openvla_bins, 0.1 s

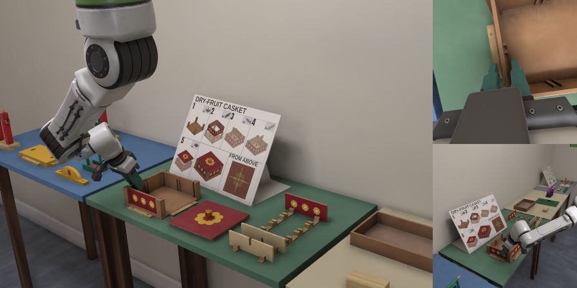R -261 130 1835, 38 67 64, 74 19 -65, 22. Base. Camera 810, -6 -93 -35

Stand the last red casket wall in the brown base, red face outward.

126 122 124 128 128 128 60 128 128 128
